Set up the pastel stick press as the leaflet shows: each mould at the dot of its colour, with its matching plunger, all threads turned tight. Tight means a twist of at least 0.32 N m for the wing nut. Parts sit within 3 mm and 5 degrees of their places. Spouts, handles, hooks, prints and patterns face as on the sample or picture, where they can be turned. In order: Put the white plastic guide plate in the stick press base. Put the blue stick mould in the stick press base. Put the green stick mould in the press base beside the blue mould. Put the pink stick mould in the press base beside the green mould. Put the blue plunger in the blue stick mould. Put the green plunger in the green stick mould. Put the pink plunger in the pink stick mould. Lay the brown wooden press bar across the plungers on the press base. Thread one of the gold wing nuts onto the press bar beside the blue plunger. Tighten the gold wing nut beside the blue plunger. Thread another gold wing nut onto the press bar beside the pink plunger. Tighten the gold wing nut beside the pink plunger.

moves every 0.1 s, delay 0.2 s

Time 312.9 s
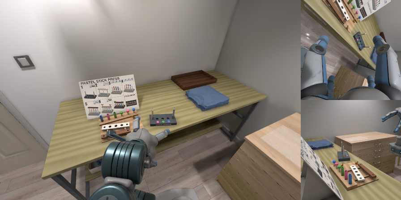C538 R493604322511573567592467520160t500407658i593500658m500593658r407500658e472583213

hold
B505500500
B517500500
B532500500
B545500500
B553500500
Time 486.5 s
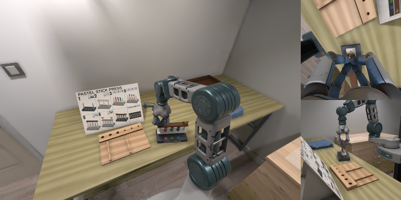C538 R513641379500600500575500566009t500486654i510500652m500514655r490500652e543551318

Rt500512493i483500489m500478485r517500489
Rt500504498i494500497m500492496r506500497
Rt500499500i501500500m500501500r499500500
Rt500497500i503500500m500503500r497500500
Rt500495500i506500501m500505500r494500501
Rt500488502i515500504m500513501r484500504
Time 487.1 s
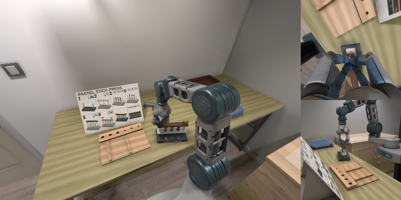C538 R513641379500600500576500565013t500484654i511500652m500516656r490500652e543551318

R499500501t500485503i520500505m500516501r479500505
Rt500485504i517500505r479500506
Rt500496502i508500503m500505501r491500503
R500495500m500500501r499500502
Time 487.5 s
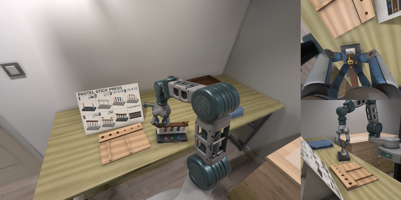C538 R513641379500600500577500564041t500469657i528500656m500530657r472500656e543551318

R500488500i499500500r502500500
R500478499503500502500t500502500i499500500r502500500
R497470498508500505500e516496478
R486468493511500507500
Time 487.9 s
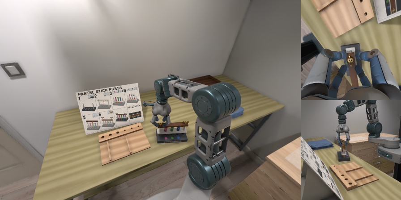C538 R513638379500600501577500564041t500470658i530500657m500530657r470500658e543551317

R473470489513500509500
R461475486514500509500
R458478485514500509500
R462481486513499509500
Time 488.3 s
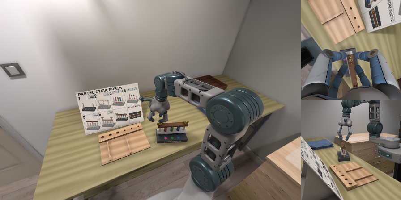C538 R505625376489598517577497564040t500471658i529500657m500530657r471500657e549549307

R467484488511499508500
R477489491507500505500
R485493495504500503500
R493497498502500502500
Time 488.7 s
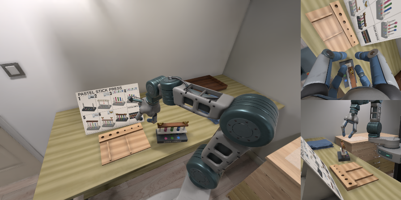C538 R489617371478591535577495563040t500471658i529500657m500530657r471500657e555549299

R498499499501500501500
hold
hold
hold
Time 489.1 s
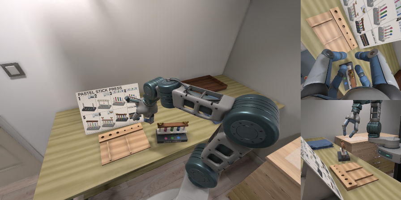C538 R487616371476590537577495563040t500471658i529500657m500530657r471500657e555549299

hold
hold
hold
hold
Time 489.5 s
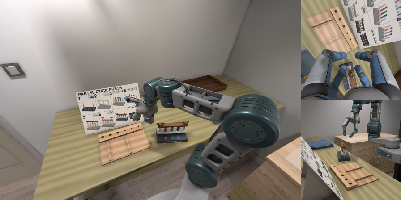C538 R487616371476590537577495563040t500471658i529500657m500530657r471500657e555549299

hold
hold
hold
hold
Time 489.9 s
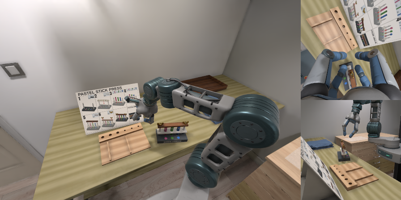C538 R487616371476590537577495563040t500471658i529500657m500530657r471500657e555549299

done
